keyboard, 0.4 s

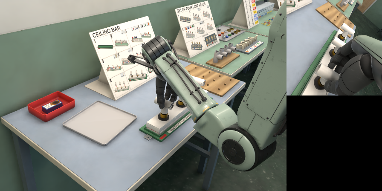R 118 510 841, 0 100 0, 61 0 79, 26, tips 19 32 149, 31 77 150, 9 78 150, -13 51 67. Base. Camera 624, 4 50 86, 100 -7 0

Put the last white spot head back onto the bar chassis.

> r8 w1 z16 thumb 0 -11 0 index 0 11 0 middle 0 11 0 ring 0 -1 6
